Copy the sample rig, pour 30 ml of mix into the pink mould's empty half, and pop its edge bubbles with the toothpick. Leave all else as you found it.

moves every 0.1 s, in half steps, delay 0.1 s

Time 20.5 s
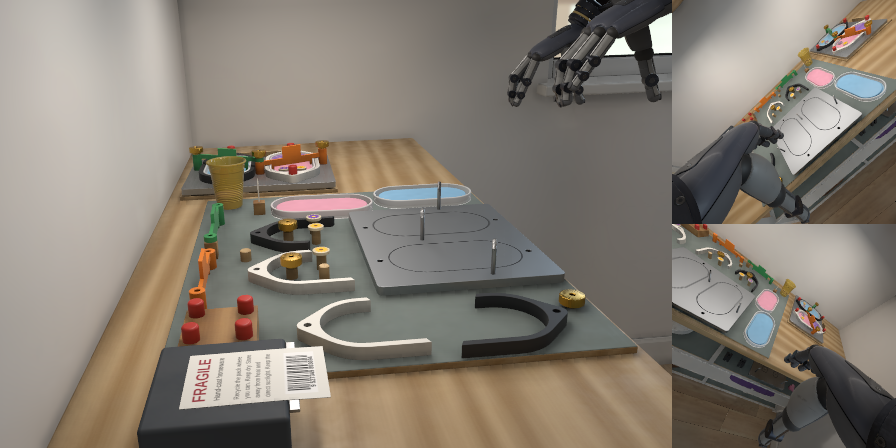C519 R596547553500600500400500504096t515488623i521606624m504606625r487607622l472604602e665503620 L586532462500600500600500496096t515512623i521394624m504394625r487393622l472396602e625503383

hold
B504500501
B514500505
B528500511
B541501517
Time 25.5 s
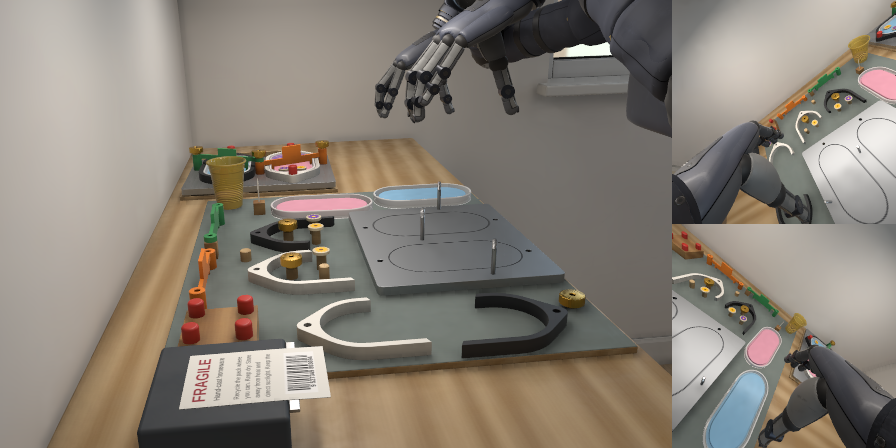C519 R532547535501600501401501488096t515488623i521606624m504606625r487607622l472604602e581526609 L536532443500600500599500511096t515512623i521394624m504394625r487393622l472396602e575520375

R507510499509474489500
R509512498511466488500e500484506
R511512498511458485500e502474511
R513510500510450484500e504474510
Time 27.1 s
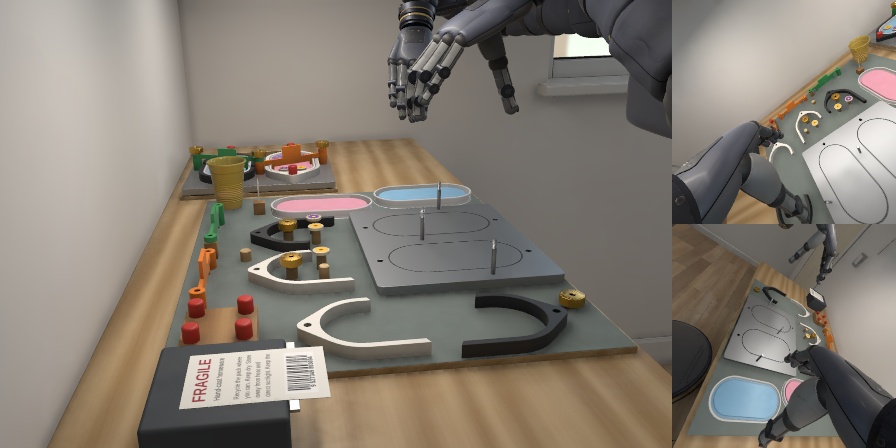C519 R535546534502600503480504402096t515488623i521606624m504606625r487607622l472604602e586511615 L536532443500600500599500511096t515512623i521394624m504394625r487393622l472396602e575520375

R494494500495494504500
hold
R500500500
hold
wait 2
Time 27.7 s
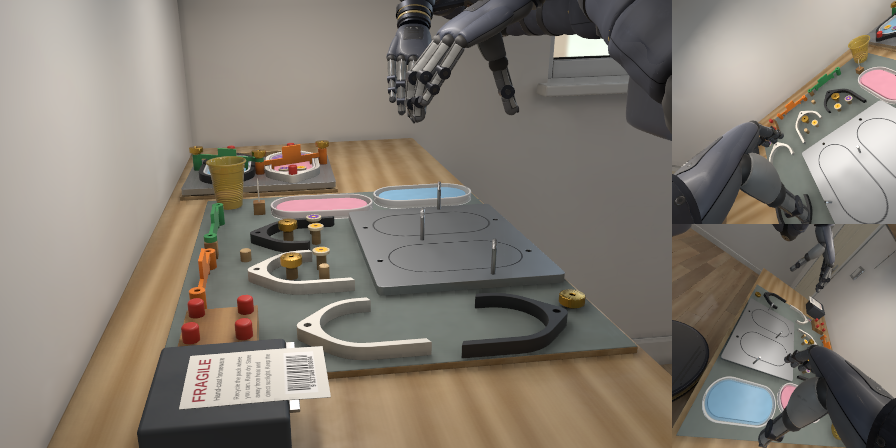C519 R534545534500600500484500401096t515488623i521606624m504606625r487607622l472604602e586510615 L536532443500600500599500511096t515512623i521394624m504394625r487393622l472396602e575521376

Rr500498500
Ri501500500m501500500r500475500l501490505
Ri502500500m502500500r501445484l504460505
Ri502500500r502442458l507438483
Rr502463446l506449456
Rr501488463l503477457
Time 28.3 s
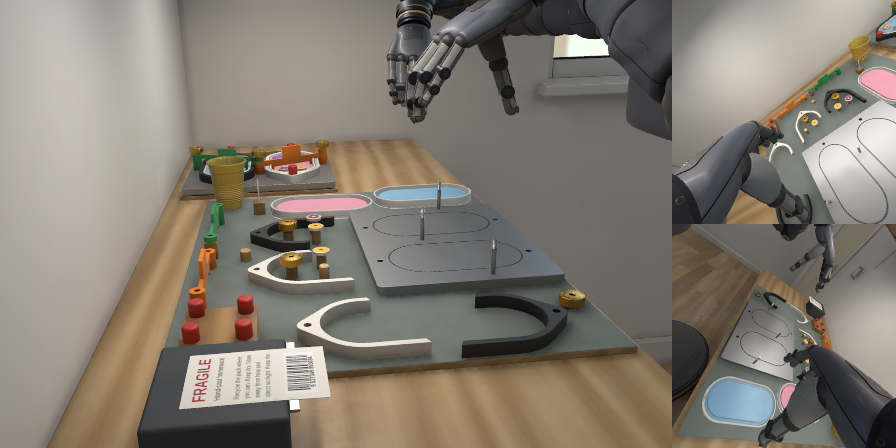C519 R534545534500600501484500401096t515488623i523605624m506606625r488552604l476561606e586510615 L536532443500600500599500511096t515512623i521394624m504394625r487393622l472396602e575521376

Rr501499486l500498475
Rr500501497l500501494
R496502498500498500500r500500499l501500498 L500500494501502502500
R478516493499496498500r500500499l501500498 L498508473502512506500e544488454
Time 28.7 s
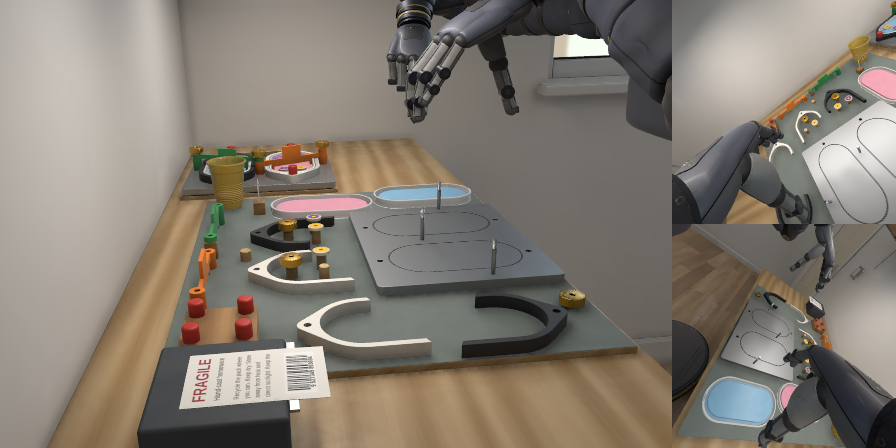C519 R534545534500600501484500401096t515488623i523606624m506606625r490540567l478539562e586510615 L536532443500600500599500511096t515512623i521394624m504394625r487393622l472396602e575521376

R456532485499494498500 L495518449505526509500e587492420
R434546478500490500500 L492528420508540512500e632514402
R420554471501488502500 L490536400509548516500e663522407
R414560471498488501500 L489538393510550521500
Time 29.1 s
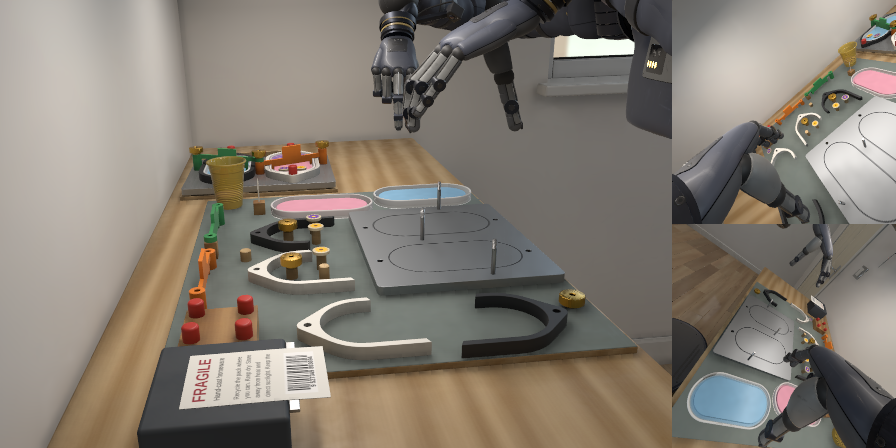C519 R525551531501600500489500401096t515488623i523606624m506606625r490540566l479539560e579513611 L535536434495600504600505493096t515512623i521394624m504394625r487393622l472396602e591521362

R417560474498488501500 L490536397510550521500
R422554477500490503500 L491530404509546519500
R428550481501490502500 L489528411507542518500
R433546481501490502500 L489528414507540518500
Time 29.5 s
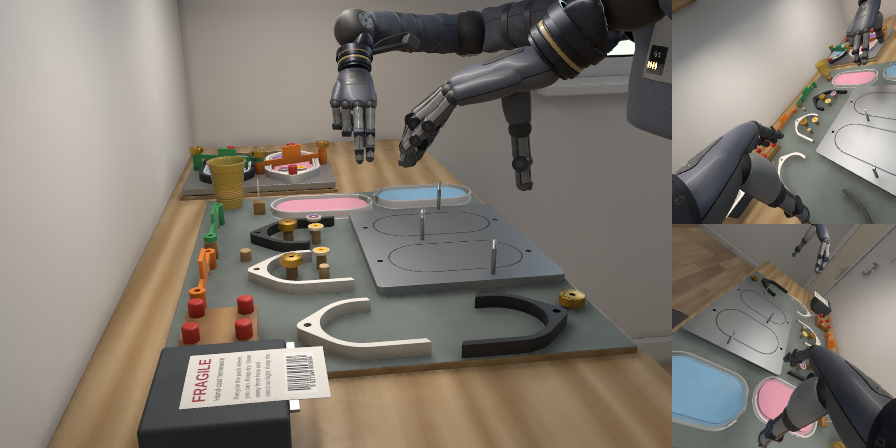C519 R507563525500600499498499400096t515488623i523606624m506606625r490540566l479539560e565520599 L532543413485598514589520459096t515512623i521394624m504394625r487393622l472396602e624518349

R436544481500490500500 L488528415507538515500
R442540482498492501500 L489528417507538515500
R456530485500494503500e471502454 L489528414507542518500
R474518491e481496472 L489528417507542518500
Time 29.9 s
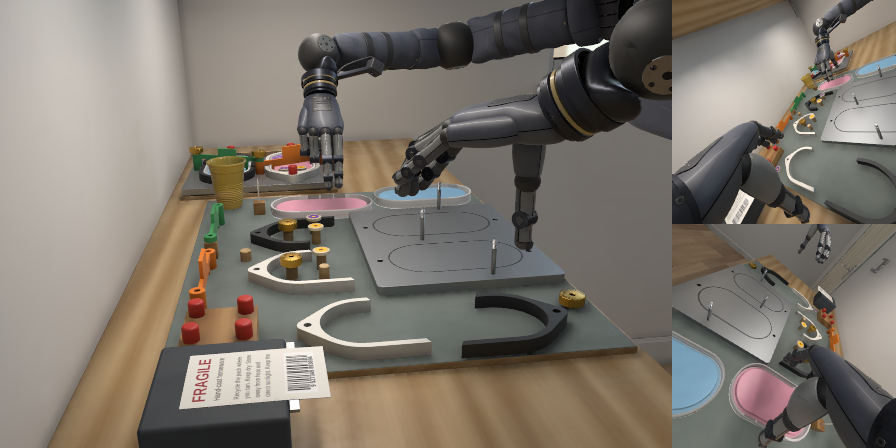C519 R493573521501600499505499400096t515488623i523606624m506606625r490540566l479539560e556525585 L530549395479595525571532437096t515512623i521394624m504394625r487393622l472396602e632515348

R489506496e492500488 L493520443506530513500
R497502500500500500500 L498510470504518507500
L501504492500508503500
L500500500
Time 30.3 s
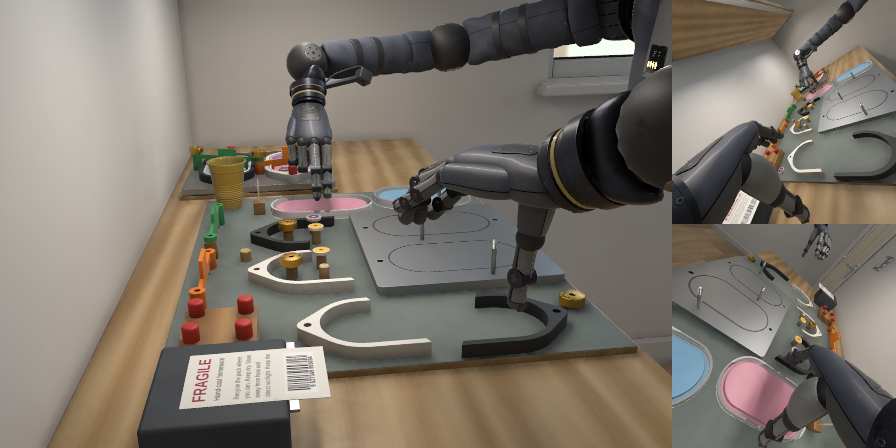C519 R489576520500600500507500400096t515488623i523606624m506606625r490540566l479539560e553525581 L528553382477591534552541425096t515512623i521394624m504394625r487393622l472396602e627521349

hold
hold
R500516500
R501532502
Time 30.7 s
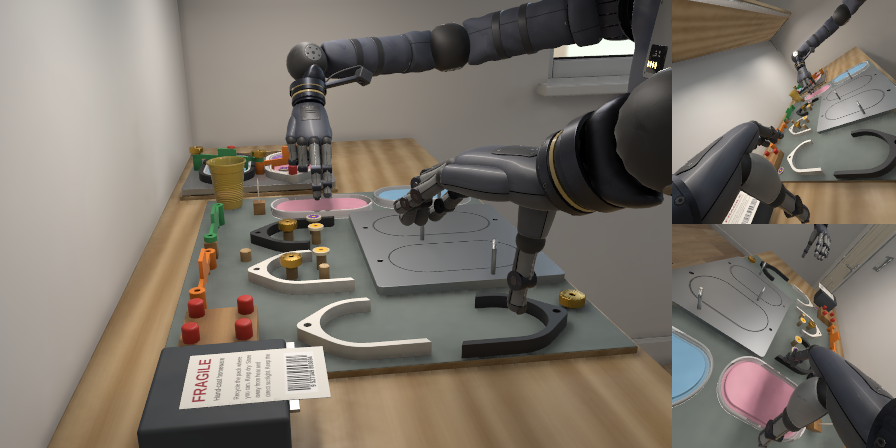C519 R489575520500600499507499400096t515488623i523606624m506606625r490540566l479539560e553525581 L528553382477591534551541425096t515512623i521394624m504394625r487393622l472396602e627521349

R501536502
R498530501
R498518501
hold
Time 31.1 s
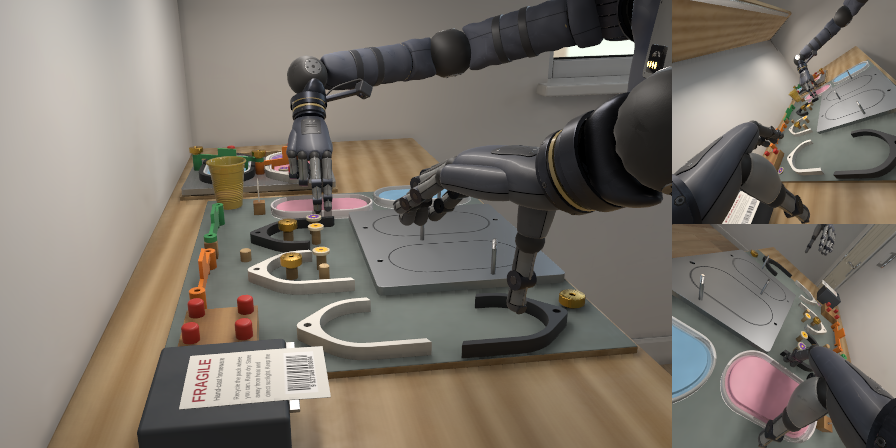C519 R489582520500600499507499400096t515488623i523606624m506606625r490540566l479539560e553528580 L528553382477591534551541425096t515512623i521394624m504394625r487393622l472396602e627521349

R500500500
hold
hold
R500504500
R500508500
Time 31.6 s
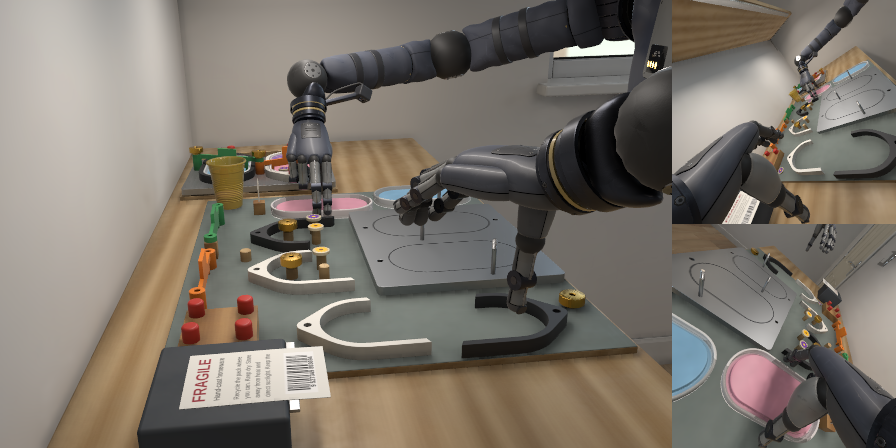C519 R489583520500600499507499400096t515488623i523606624m506606625r490540566l479539560e553528580 L528553382477591534551541425096t515512623i521394624m504394625r487393622l472396602e627521349

R500510500
R500510500
R501510502
R501508502
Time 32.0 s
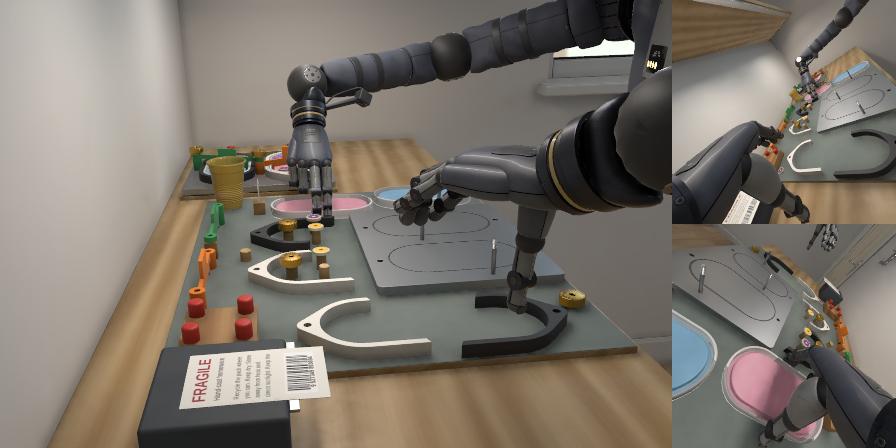C519 R489585520500600499507499400096t515488623i523606624m506606625r490540566l479539560e554529579 L528553382477591534551541425096t515512623i521394624m504394625r487393622l472396602e627521349

hold
R500506500 L500500500
Rm501500500
hold
R501504502503500500500
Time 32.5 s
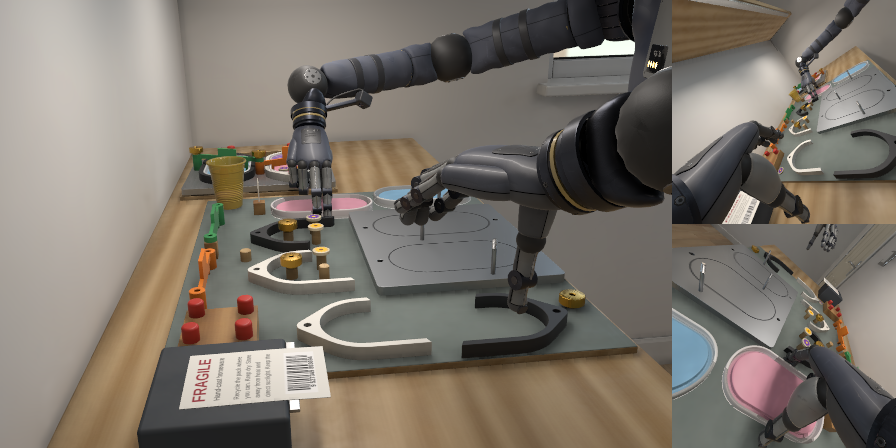C519 R489586520500600499506499400096t515488623i523606624m506606625r490540566l479539560e554530579 L528553382477591534551541425096t515512623i521394624m504394625r487393622l472396602e627521349

R501498502
R501490502
Rm500499501
R500494500
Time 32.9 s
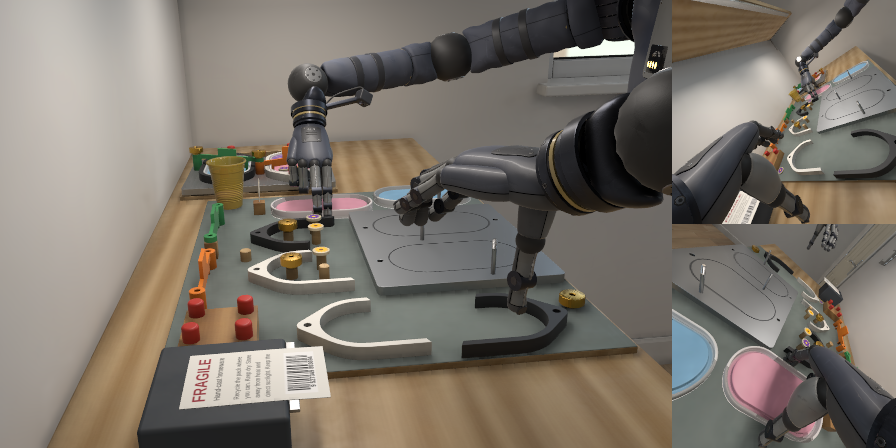C519 R489584521500600500506500400096t515488623i523606624m507607625r490540566l479539560e554529580 L528554382477591534551541425096t515512623i521394624m504394625r487393622l472396602e627521349

hold
Rt500505501i500492501m500495499
hold
Rt500505501i501493501m500496500
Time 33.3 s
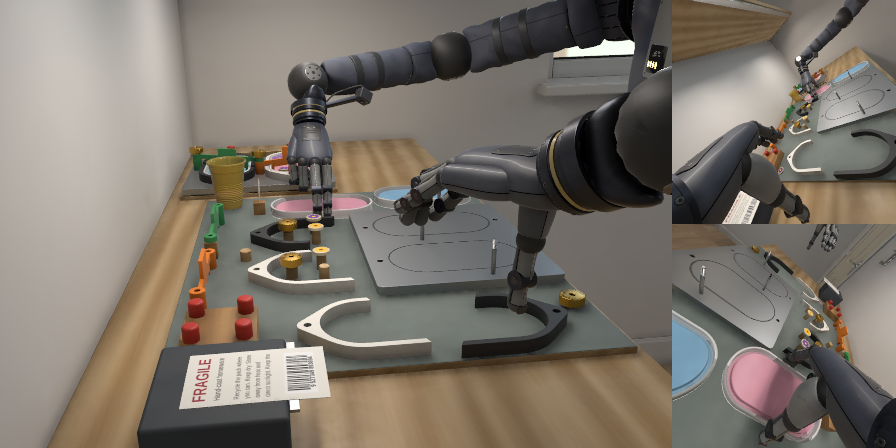C519 R489584520500600500507500400096t515491624i523601625m507603625r490540566l479539560e554529580 L528553382477591534551541425096t515512623i521394624m504394625r487393622l472396602e627521349

Rt500502500i500501500m500494500
hold
Rt500504501i500498500m499500500
Rt500510502i500494501m500498500r500500499l500501498
Rt500516503i500492502m500495501r500500497l500500497
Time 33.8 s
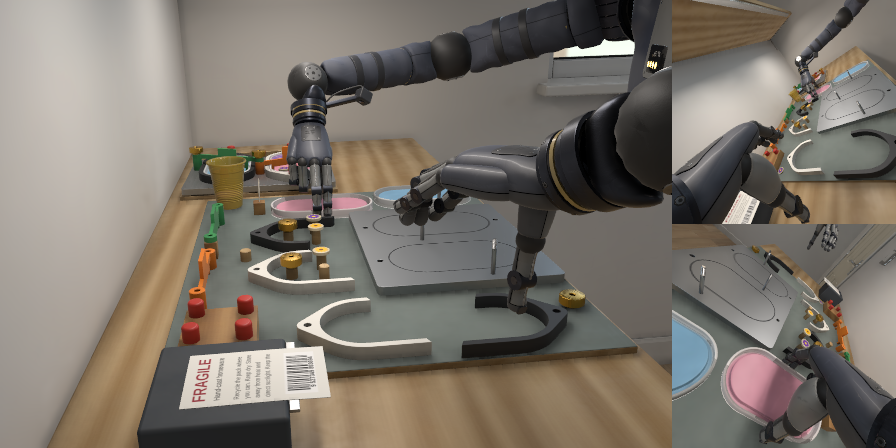C519 R489584521500600500507500400094t515491624i524600625m506600625r490540566l479539560e554529580 L528553382477591534551541425096t515512623i521394624m504394625r487393622l472396602e627521349

Rt500518503i500491502m500492501l501500497
Rr500500497l501500497
Rm500492500r500500497
Ri499491501m500492500r500500497l500500497
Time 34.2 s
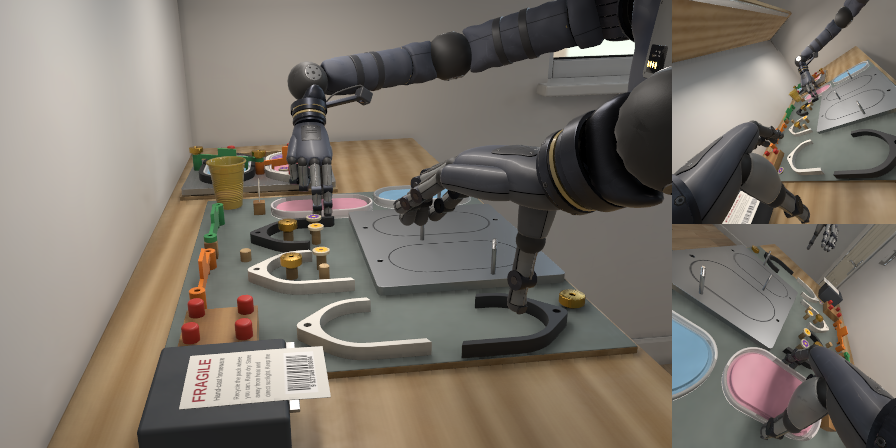C519 R489584521500600500507500400089t515495625i524599626m506599626r490540563l479539556e554529580 L528553382477591534551541425096t515512623i521394624m504394625r487393622l472396602e627521349

Rr500500497
hold
Rr500501497l500501498
R500484500
R502458499
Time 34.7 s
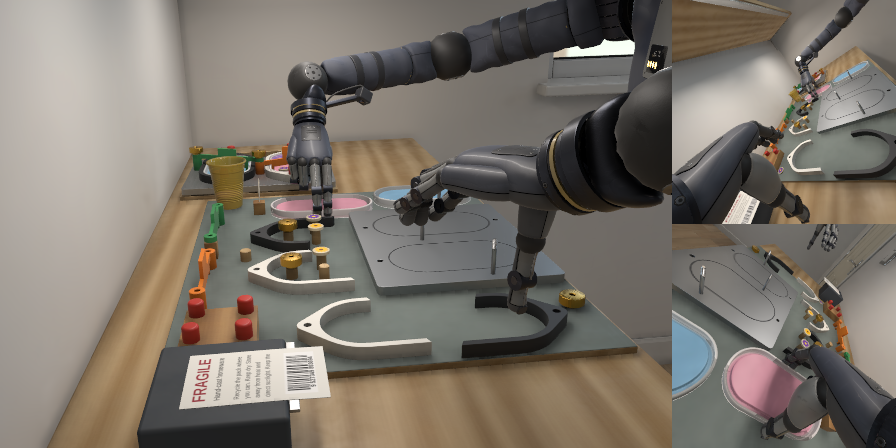C519 R489584521500600500507500400088t515495625i524598625m506598625r490540559l479539554e554529580 L528553382477591534551541425096t515512623i521394624m504394625r487393622l472396602e627521349

R502432499r500501499l500501499
R503420497e495462510
R511428485e498466510
R525452468r499501499l500501499e498478507
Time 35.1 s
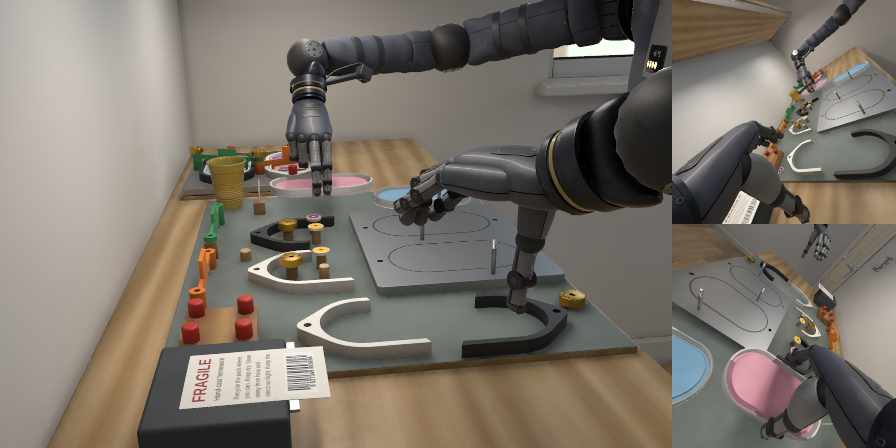C519 R489572520500600500507500400088t515495625i524598625m506598625r490541557l478541552e553523582 L528553382477591534551541425096t515512623i521394624m504394625r487393622l472396602e627521349

R541476449502498499500
R552490431
R561498421500498500500
R564500418
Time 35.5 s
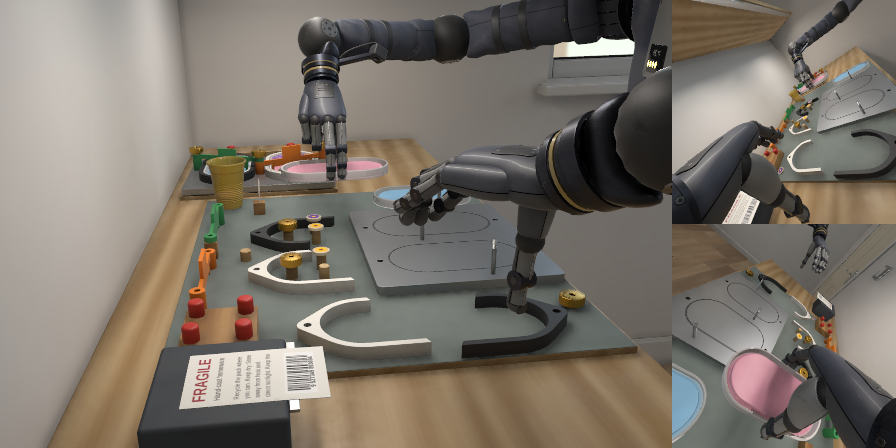C519 R497565510500600501507501400088t515495625i524598625m506598625r490542556l478542551e553521582 L528553382477591534551541425096t515512623i521394624m504394625r487393622l472396602e627521349

R563498417499498498500e491500484
R563498417e489496481
R563498417498498501500
R564500418500498500500
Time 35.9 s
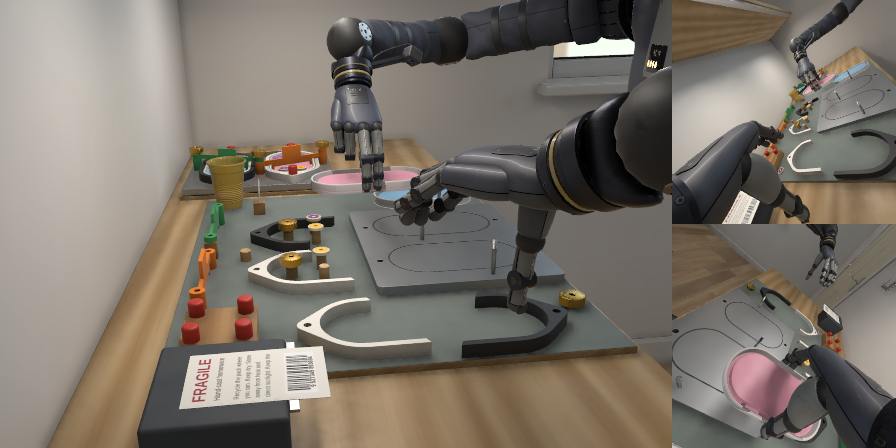C519 R511565492500600500508500400088t515495625i524598625m506598625r490542556l478542551e551521579 L528553382477591534551541425096t515512623i521394624m504394625r487393622l472396602e627521349

R564498415500496500500
R563498417
R563498419
R561500421499498498500e482496449
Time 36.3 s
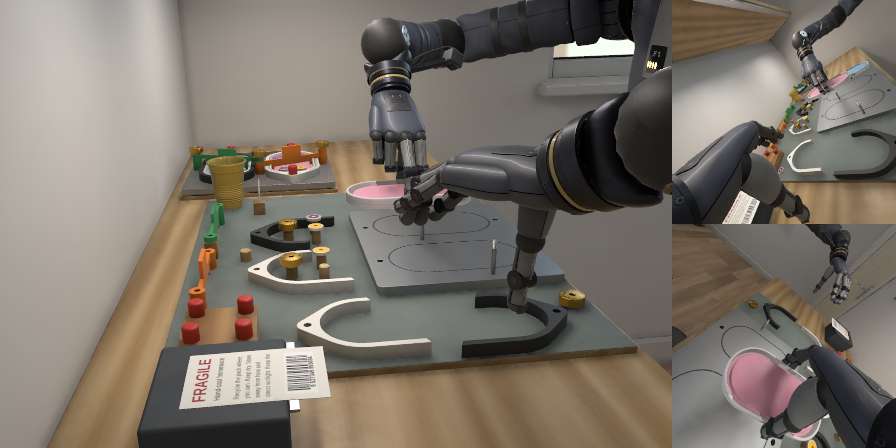C519 R524565474500600501511501401088t515495625i524598625m506598625r490542556l478542551e548522570 L528553382477591534551541425096t515512623i521394624m504394625r487393622l472396602e627521349

R553502430
R541506446
R527518466
R515536484
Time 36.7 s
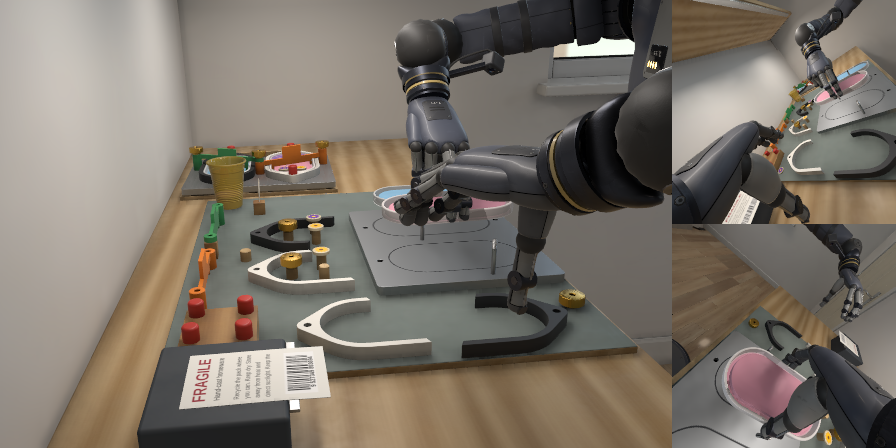C519 R536566459500600500511500401088t515495625i524598625m506598625r490542556l478542551e544522560 L528553382477591534551541425096t515512623i521394624m504394625r487393622l472396602e627521349

R506548495
R502546499
R500534500
R500516500
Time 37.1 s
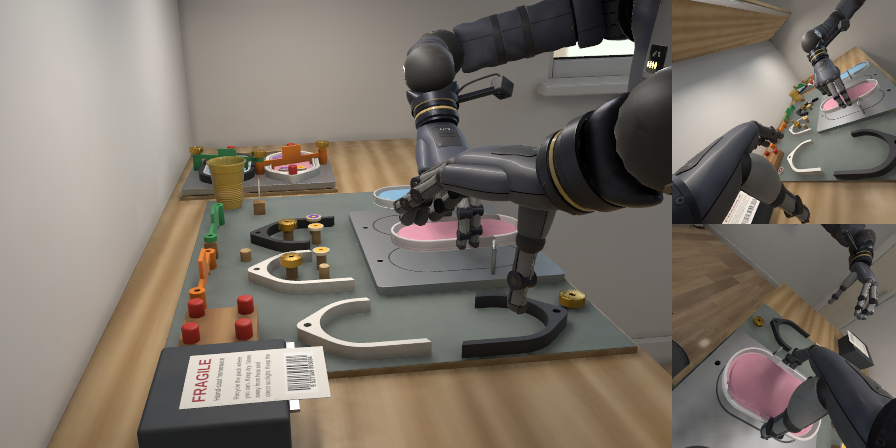C519 R538575456501600500511500401088t515495625i524598625m506598625r490542556l478542551e545527558 L528553382477591534551541425096t515512623i521394624m504394625r487393622l472396602e627521349

hold
hold
hold
hold
R498508501
